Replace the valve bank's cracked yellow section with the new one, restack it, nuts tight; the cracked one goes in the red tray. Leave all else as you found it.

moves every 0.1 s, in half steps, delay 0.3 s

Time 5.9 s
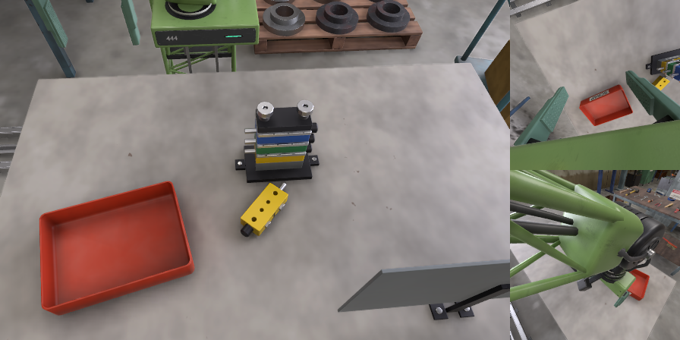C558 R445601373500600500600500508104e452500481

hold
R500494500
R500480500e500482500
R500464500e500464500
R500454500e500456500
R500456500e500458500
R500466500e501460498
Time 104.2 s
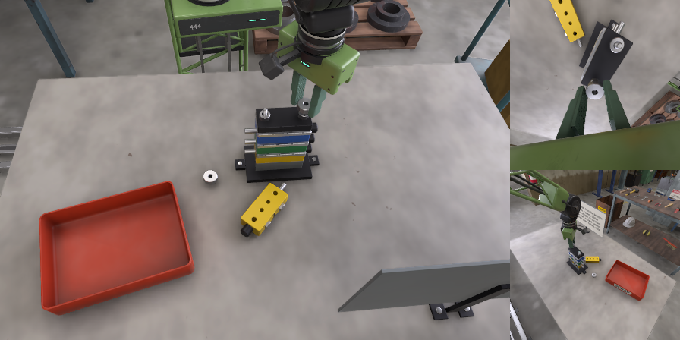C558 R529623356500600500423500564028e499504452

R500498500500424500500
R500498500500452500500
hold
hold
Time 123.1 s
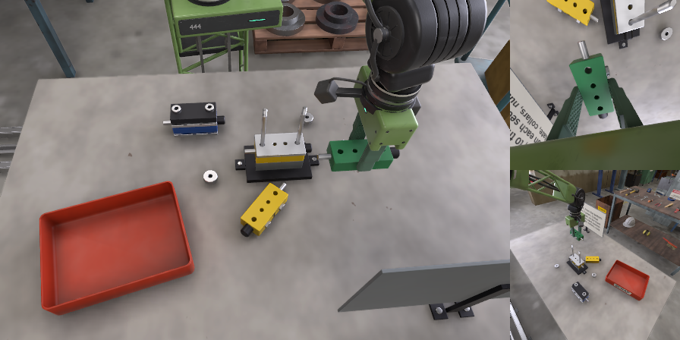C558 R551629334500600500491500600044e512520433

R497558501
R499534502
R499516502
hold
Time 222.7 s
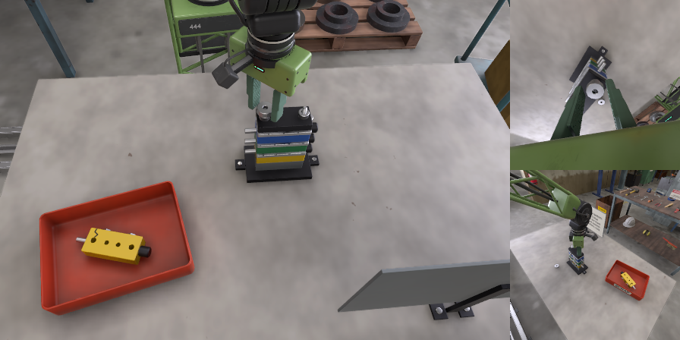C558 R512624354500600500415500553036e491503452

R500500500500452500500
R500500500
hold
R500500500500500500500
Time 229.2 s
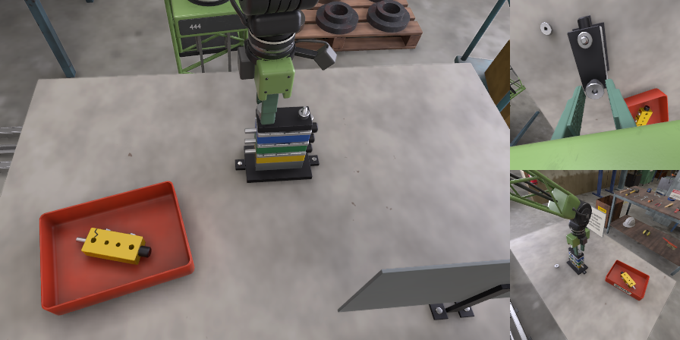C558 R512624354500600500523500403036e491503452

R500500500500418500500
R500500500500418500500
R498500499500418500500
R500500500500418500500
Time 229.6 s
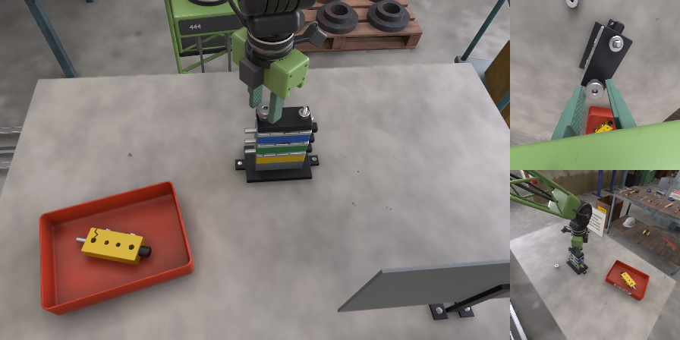C558 R512624354500600500574500433036e491503452

R500500500500420500500
R500500500500420500500
R500500500500418500500
R500500500500418500500
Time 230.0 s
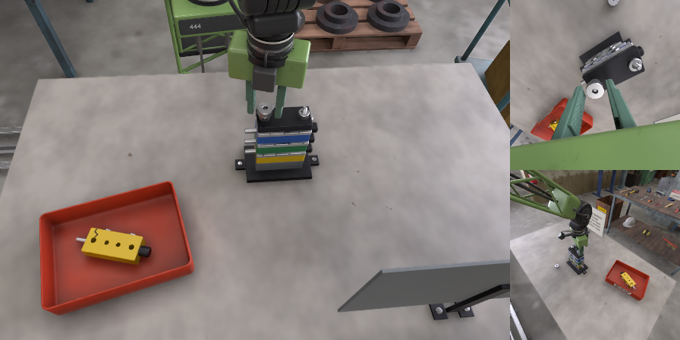C558 R512624354500600500599500489036e490503452

R500500500500420500500
R500500500500420500500
R500500500500418500500
R500500500500418500500
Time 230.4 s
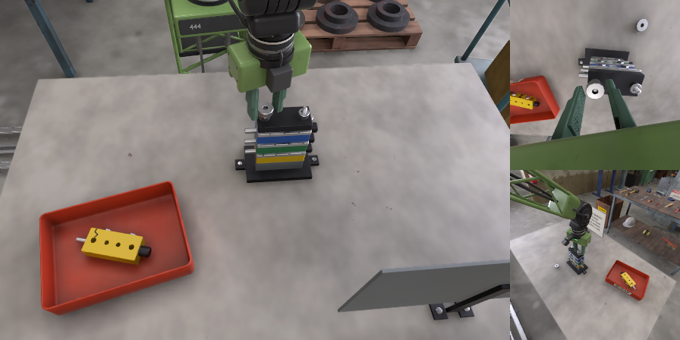C558 R512624354500600500588500547036e491503452

R500500500498418499500
R500500500498418499500
R500500500500420500500
R500500500500420500500
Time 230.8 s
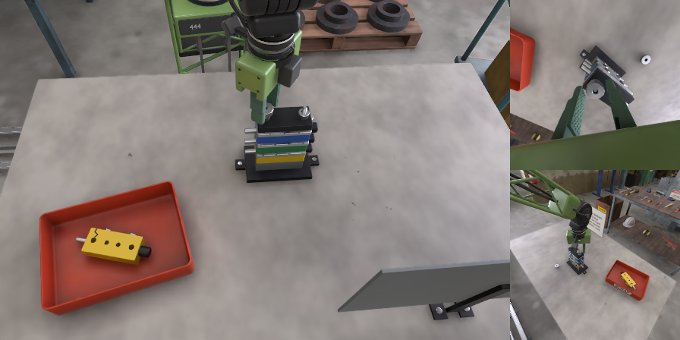C558 R512624354500600500545500589036e491503452

R500502500500418500500
R499500502500418500500
R500500500500418500500
R500500500500420500500
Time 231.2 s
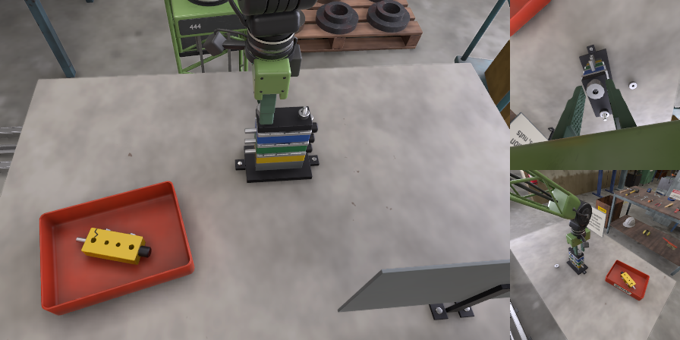C558 R512624354500600500486500599036e490503452

R500500500500420500500
R500500500500418500500
R500500500500418500500
R500500500500418500500
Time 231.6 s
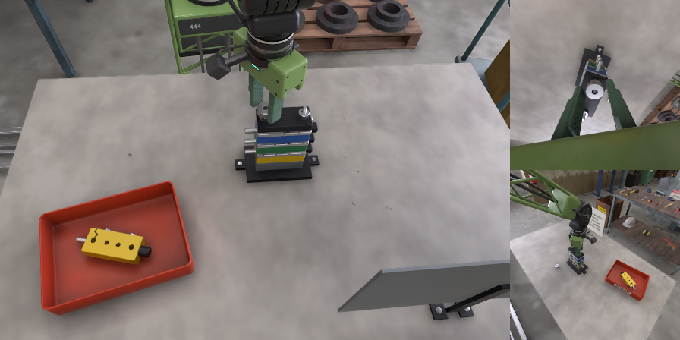C558 R512624354500600500432500573036e490503452

R500500500500424500500
R500500500498454499500
R500500500498484499500
hold
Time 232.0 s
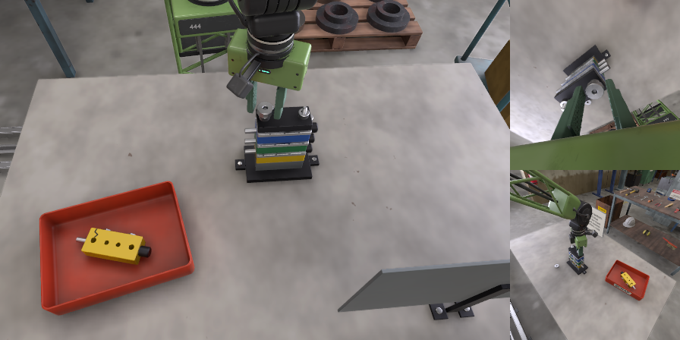C558 R512624354500600500402500521036e491503452

hold
R500500500502512501486
R501500498502528501500
R501500498500550500500
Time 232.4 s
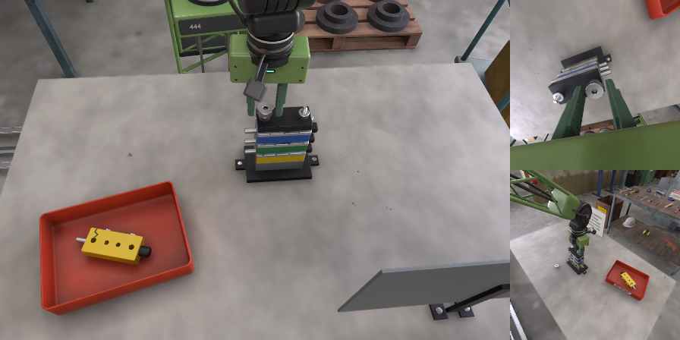C558 R512624354500600500400500500036e490503452

R500500500500570500500
R500500500500580500500
R500500500500578500500
R500500500500560500500
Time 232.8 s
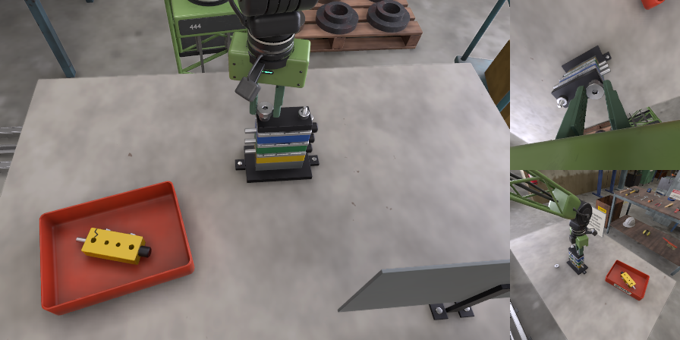C558 R512624354500600500402500520028e491503452

R500500500500542500500
R500500500500532500500
R502500501500530500500
R500500500500530500500
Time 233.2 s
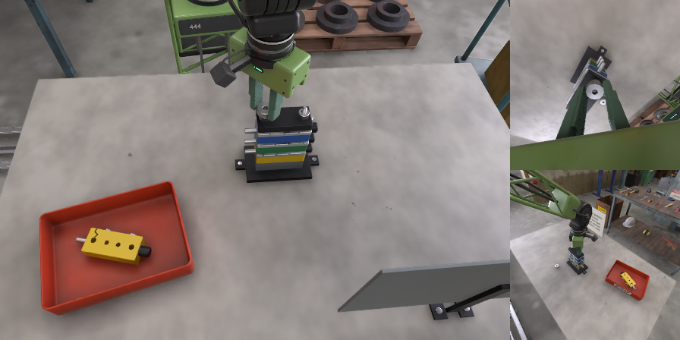C558 R512624354500600500425500566027e490503452

R500500500500528500500
R500500500500528500500
R500500500500528500500
R500500500500528500500
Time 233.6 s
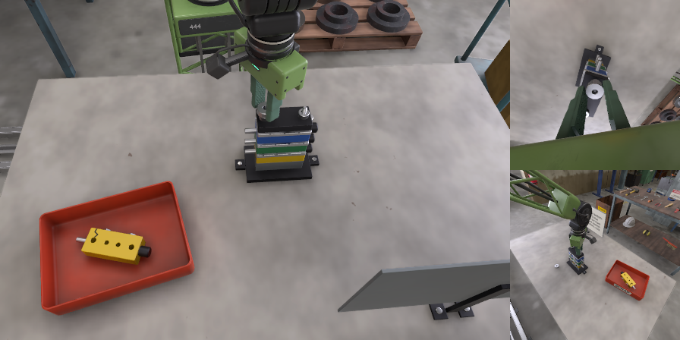C558 R512624354500600500441500581028e490503452

R500500500500528500500
R500500500500528500500
R500500500500532500500
R500500500500552500500
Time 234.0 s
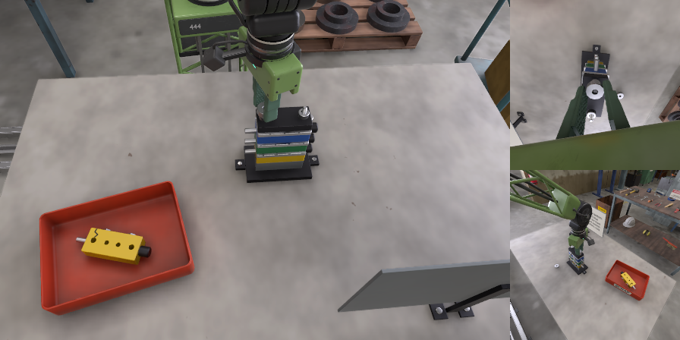C558 R512624354500600500459500591027e490503452

R500500500500570500500
R500500500500560500500
R500500500500540500500
R500500500500530500500
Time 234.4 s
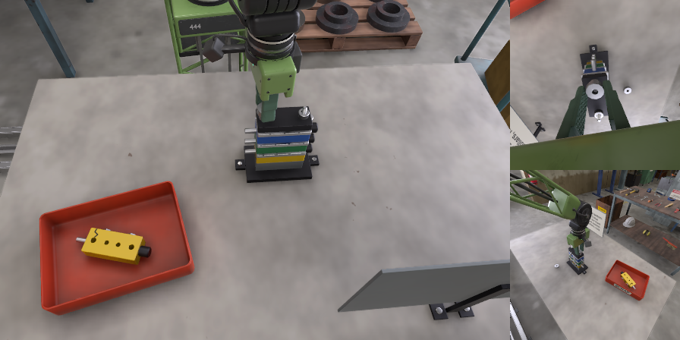C558 R512624354500600500484500599028e490503452

R500500500500528500500
R500500500500528500500
R500500500500534500500
R500500500500554500500
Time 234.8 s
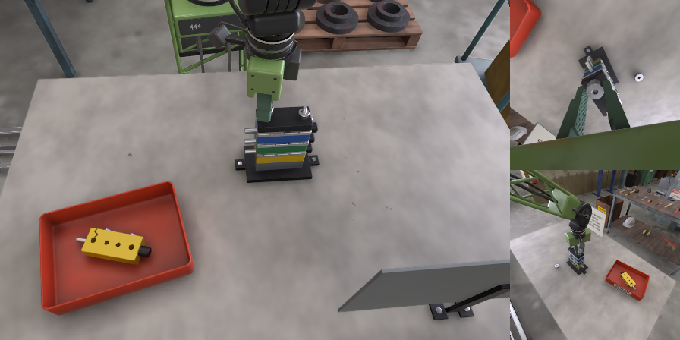C558 R512624354500600500518500598027e490503452

R500500500500572500500
R500500500500580500500
R500500500502582501500
R500500500502584501500
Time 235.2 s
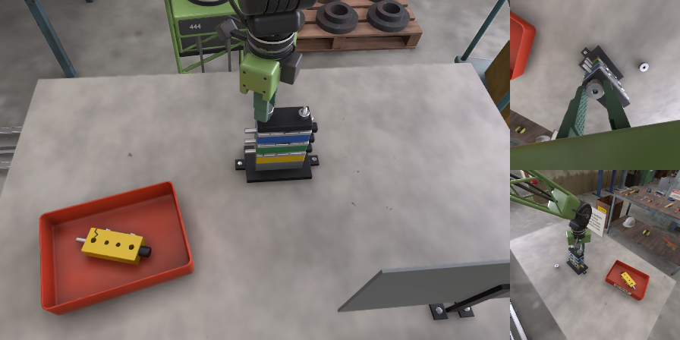C558 R512624354500600500544500590028e491503452

R500502500500582500500
R500502500498562499500
R500500500500540500500
R500500500500532500500
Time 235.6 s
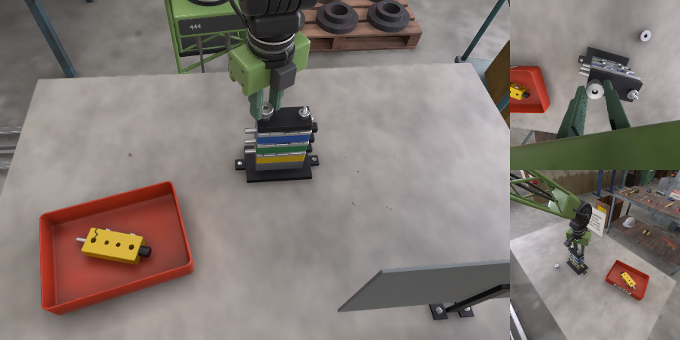C558 R512624354500600501587500550028e491503452

R500500500500530500500
R500500500500530500500
R501500498500532500500
R500500500500550500500
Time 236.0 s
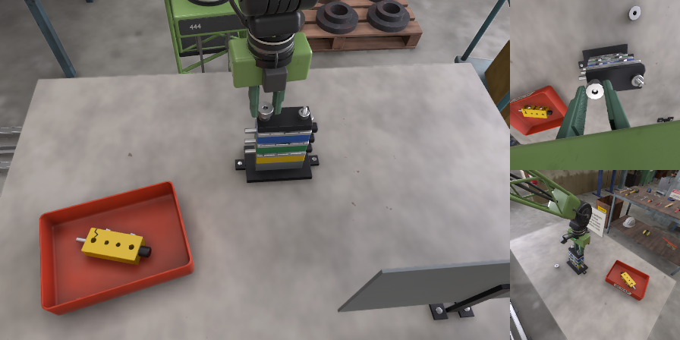C558 R512624354500600500599500517028e491503452

R500500500500572500500
R500500500500580500500
R500500500500584500500
R500500500500584500500
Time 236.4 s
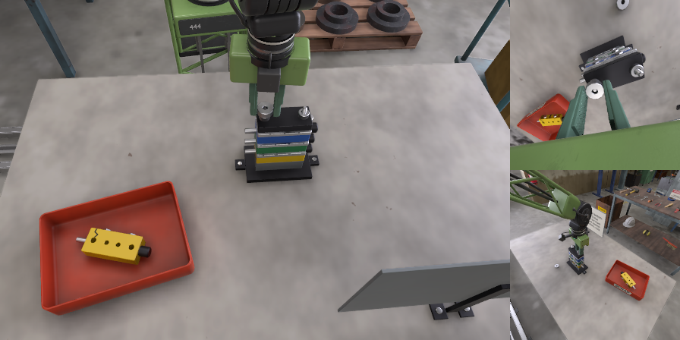C558 R512624354500600500599500489027e491503452

R500500500500580500500
R500500500500560500500
R502500501500542500500
R500500500500532500500
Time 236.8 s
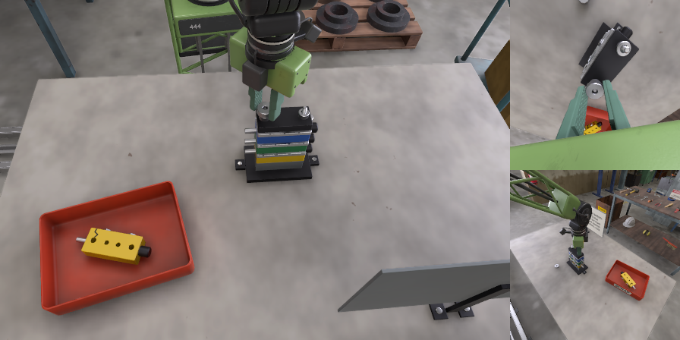C558 R512624354500600500576500435027e491503452

R500500500500530500500
R500500500500528500500
R500500500500530500500
R500500500500550500500
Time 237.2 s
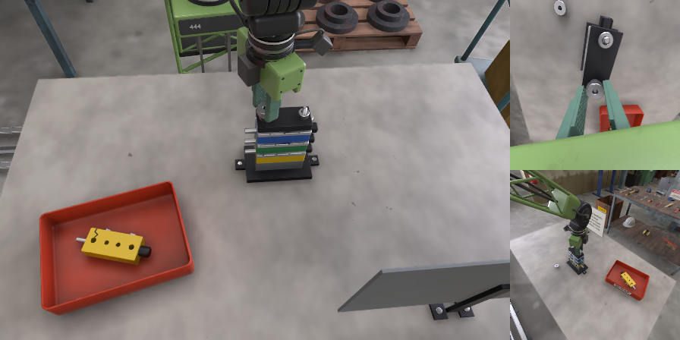C558 R512624354500600500549500413028e491503452

R500500500500572500500
R500500500500582500500
R500502500500580500500
R500500500500560500500
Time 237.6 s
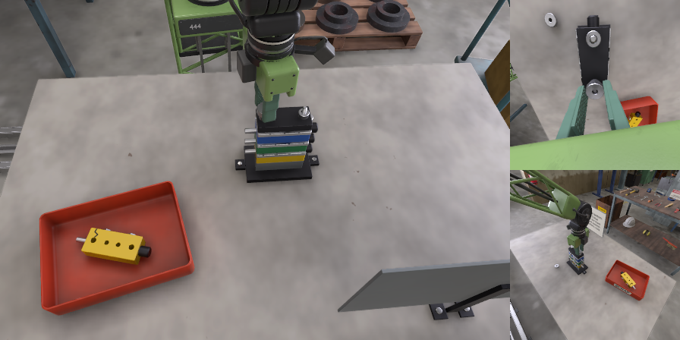C558 R512624354500600500525500403028e491503452

R501500498500540500500
R500500500500532500500
R500500500500530500500
R500500500500530500500
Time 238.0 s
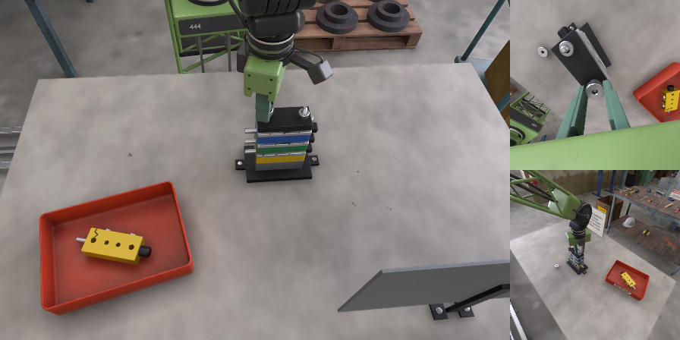C558 R512624354500600500472500404027e491503452

R500500500500534500500
R500500500500550500500
R500500500500570500500
R500500500500580500500
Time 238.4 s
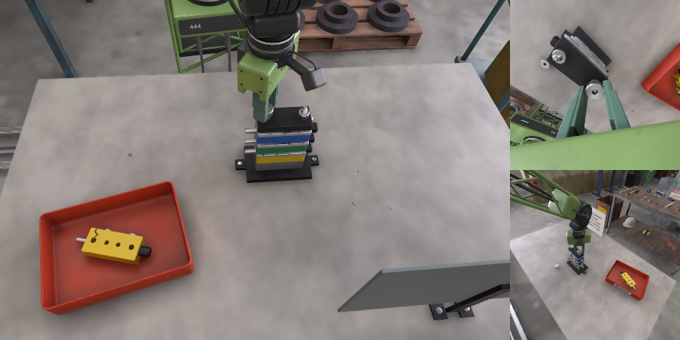C558 R512624354500600500452500412028e491503452

R500500500500578500500
R500500500500550500500
R500500500500520500500
hold
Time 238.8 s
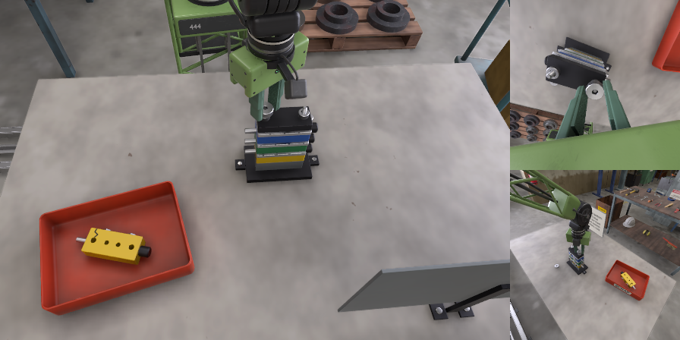C558 R512624354500600500418500443028e491503452

hold
R500500500500488500510
R500500500500474500509
R500500500500450500500
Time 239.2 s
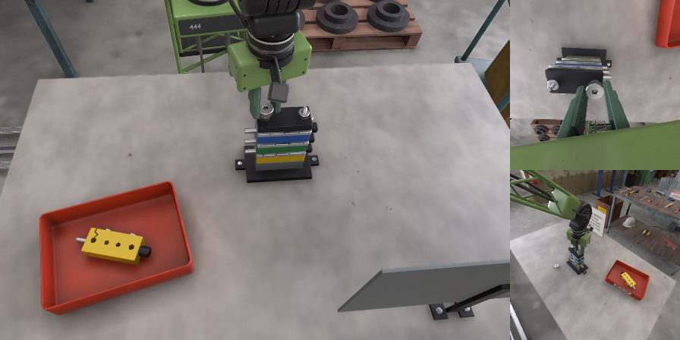C558 R512624354500600500407500463027e491503452

R500500500500432500500
R500500500500424500500
R500500500500422500500
R500500500500420500500
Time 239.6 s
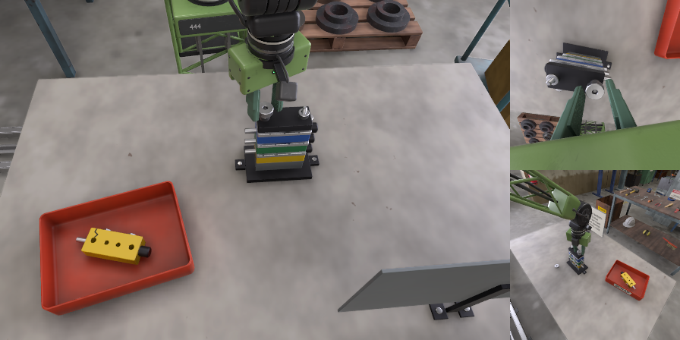C558 R512624354500600500417500445036e491503452

R500500500500426500500
R500500500500454500500
hold
hold
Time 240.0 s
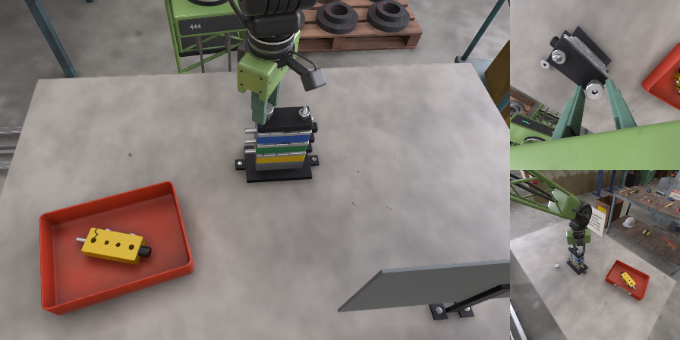C558 R512624354500600500461500408036e491503452

hold
R500500500500500500464
hold
hold
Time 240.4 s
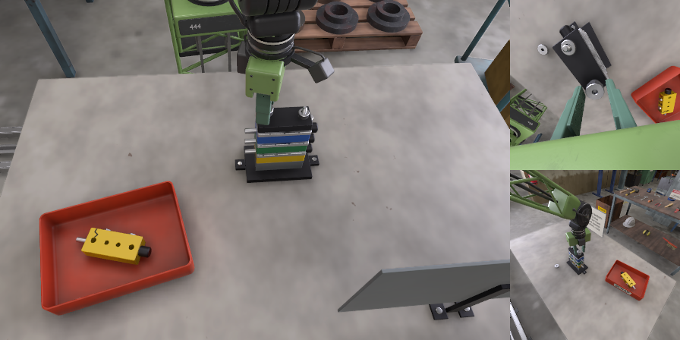C558 R512624354500600500480500402036e491503452

hold
hold
hold
hold
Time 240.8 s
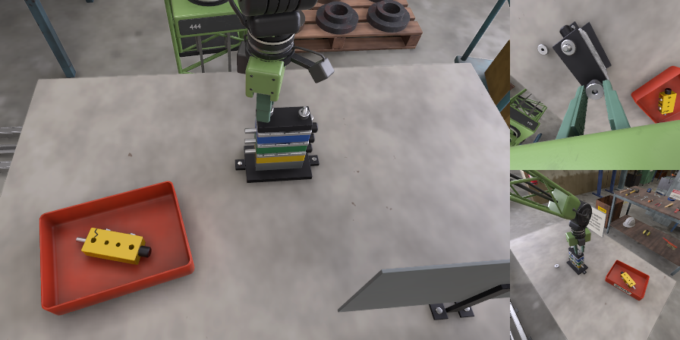C558 R512624354500600500480500402027e491503452

hold
R500500500500506500500
R500500500500518500500
R500500500500534500500
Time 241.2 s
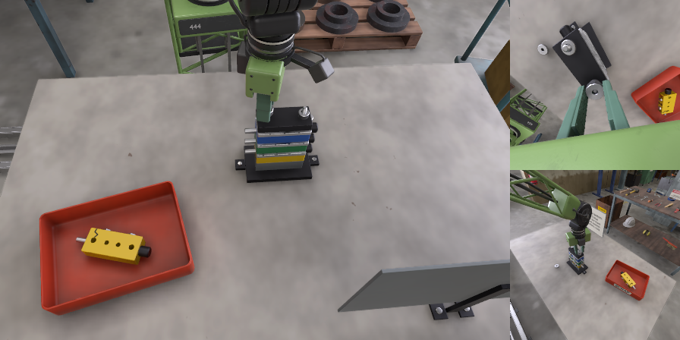C558 R512624354500600500480500402027e491503452

R500500500500548500500
R498500499500546500500
R498500499500534500500
R500500500500526500500
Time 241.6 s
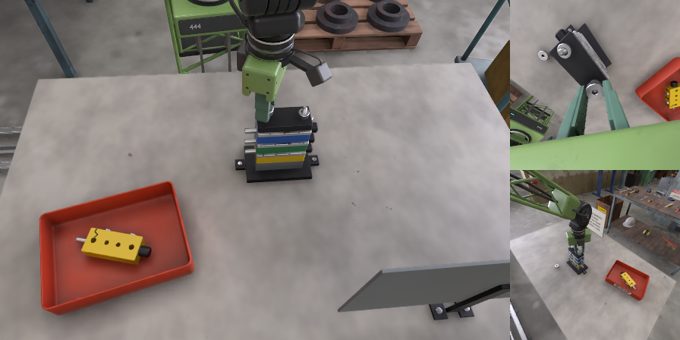C558 R512624354500600500466500406027e491503452

R500500500500524500500
R501500498500524500500
R500500500500524500500
R500500500500522500500
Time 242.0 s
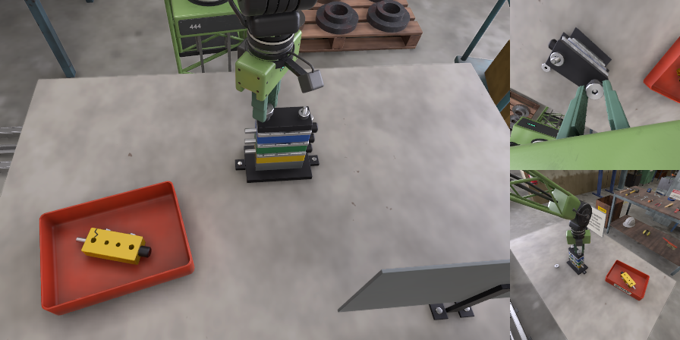C558 R512624354500600500447500415027e491503452

R500500500500522500500
R500500500500522500500
R500500500500520500500
R500500500500520500500
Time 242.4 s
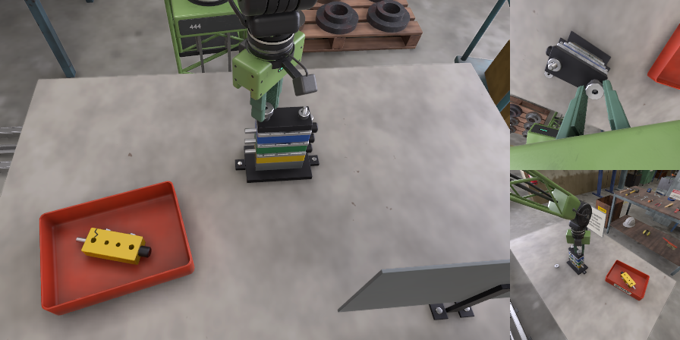C558 R512624354500600500435500424027e491503452

R500500500500520500500
R500500500500516500500
hold
hold
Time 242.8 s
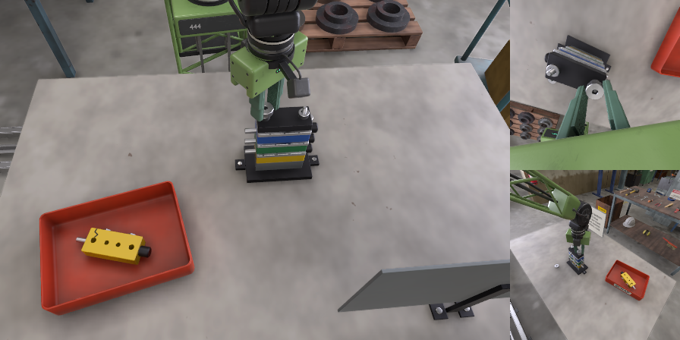C558 R512624354500600500425500434027e491503452

R500500500500502500514
hold
hold
hold
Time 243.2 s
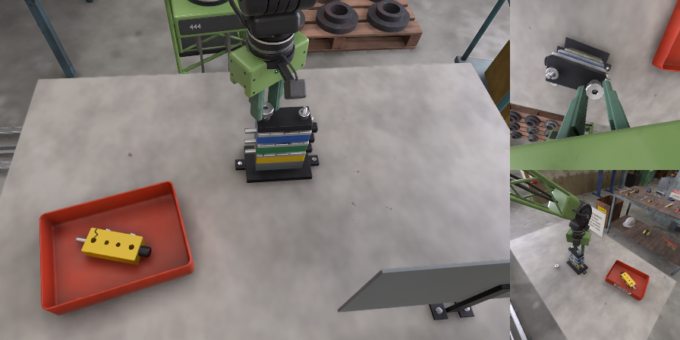C558 R512624354500600500422500437027e491503452

hold
R500492500
R500480500500498500500
R500466500500488500500
R501460503500476500500
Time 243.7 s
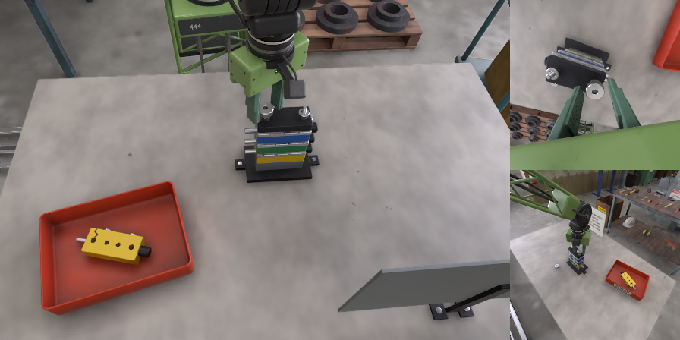C558 R512624354500600500422500438041e491503452

R509464509500458500500
R519472519500442500500
R529490533500434500500
R538506544500432500500
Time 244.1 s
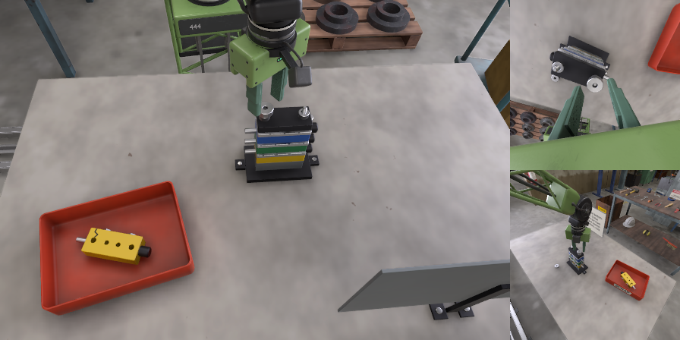C558 R512618354500600500427500431041e490501455

R545514549500430500500
R544518551500428500500
R546518551500426500500
R546518551500426500500
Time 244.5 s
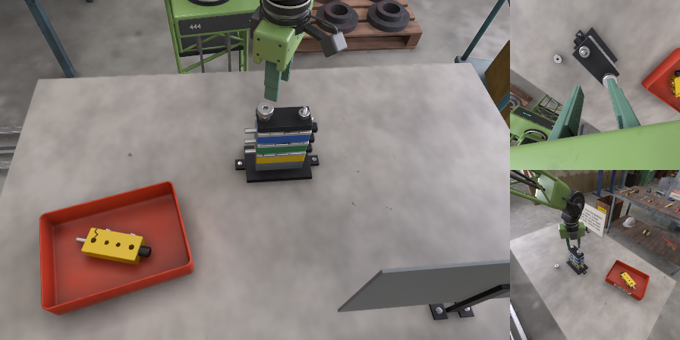C558 R518615361500600500466500406041e492499460

R545520549502426501500
R541522547502426501500
R535528539500428500500
R528534535501428498500
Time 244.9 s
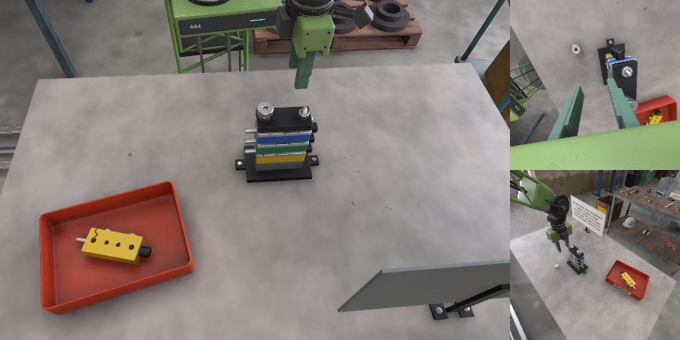C558 R528619372500600500521500402041e496497466

R523544525501426498500
R519552519500426500500
R511558512500426500500
R504564506500426500500
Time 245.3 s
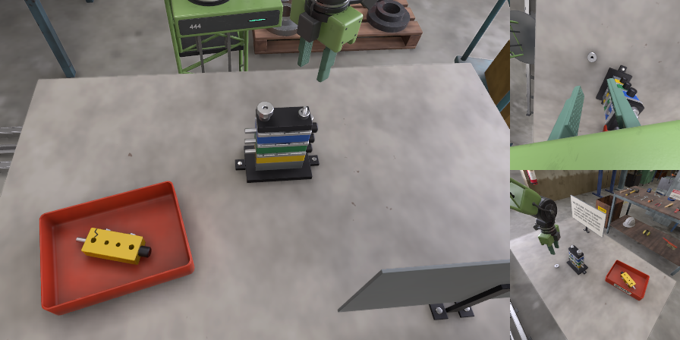C558 R536625381500600500569500427041e500496469

R501570503502426501500
R502568501500428500500
R500562500500436500500
R498554499500444500500
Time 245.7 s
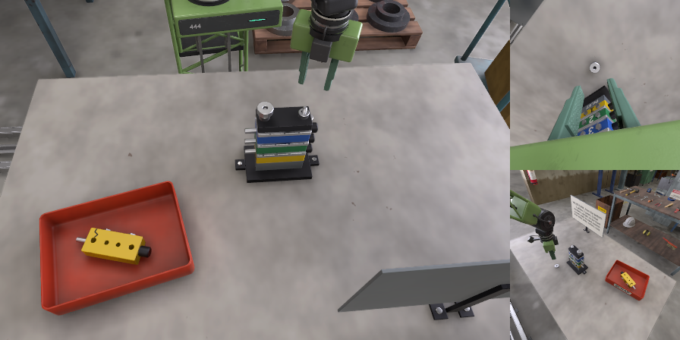C558 R538638384500600500597500475041e503499464

R500538500500460500500
R500522500500476500500
R500508500
R500504500500496500500
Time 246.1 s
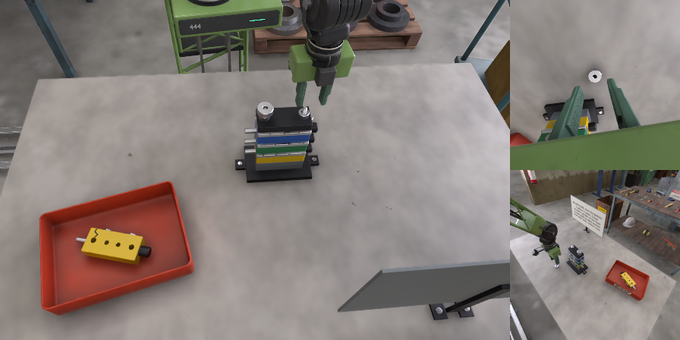C558 R538651384500600500597500523041e507504456

R500500500
hold
R500500500
R500506500500502500500
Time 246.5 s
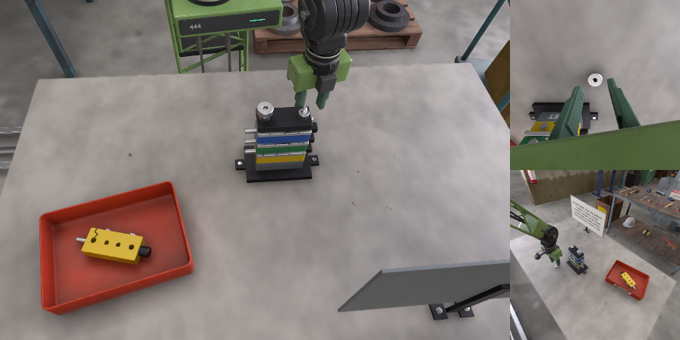C558 R538654384500600500594500534041e508505454

R500514500
R500526500
R499534502
R500534500
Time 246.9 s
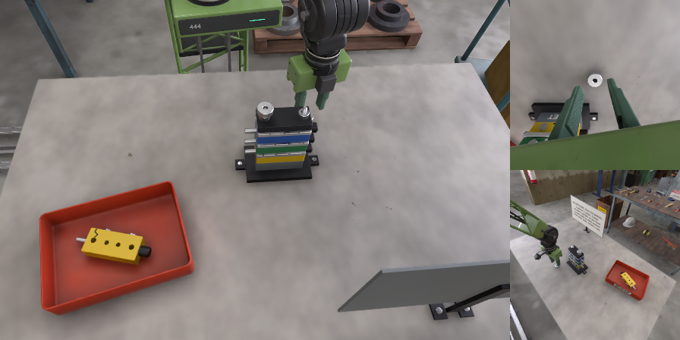C558 R538655384500600500594500534041e508505454

R500528500
R500520500
R500512500
R500506500
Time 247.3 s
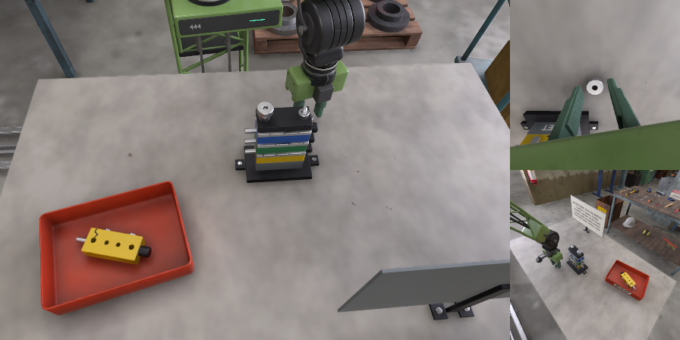C558 R538662384500600500594500534041e510508450

hold
hold
hold
R500500500500500500482
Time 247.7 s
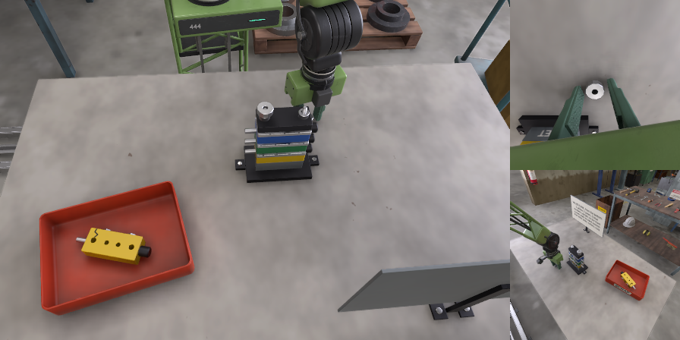C558 R538664384500600500594500534041e510509448

R500500500
hold
hold
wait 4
R500498500
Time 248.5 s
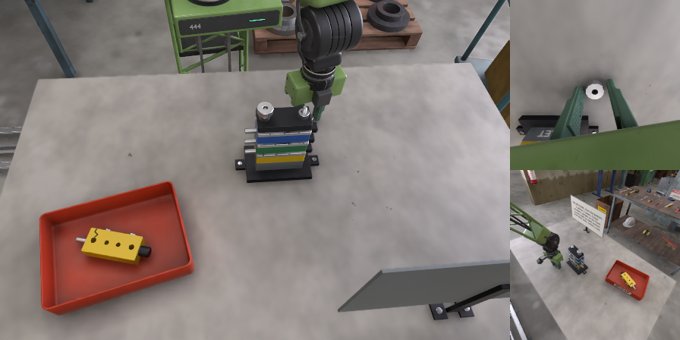C558 R538664384500600500594500534033e510509448

R500488500
R500478500500496500500
R500460500500478500500
R500446500500456500500
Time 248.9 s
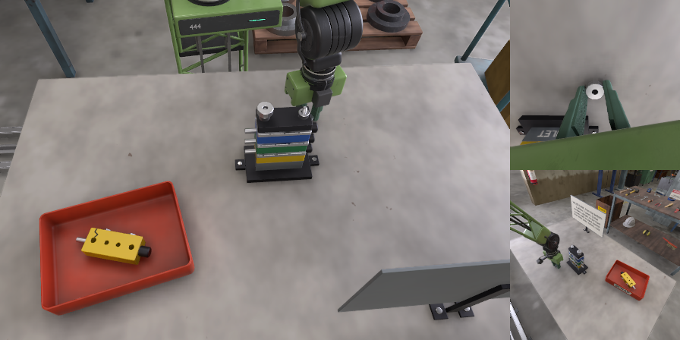C558 R538664384500600500594500534028e510509448

R499436502500438500500
R500432500500428500500
R501430498500424500500
R500428500500422500500
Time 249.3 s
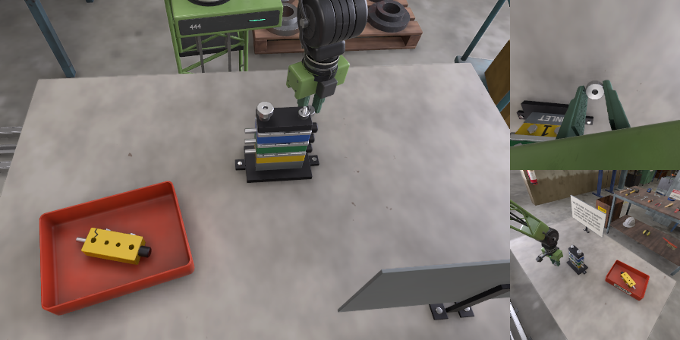C558 R538656384500600500587500549028e508506453

R500428500500422500500
R500430500500422500500
R497436495500424500500
R496440488500424500500
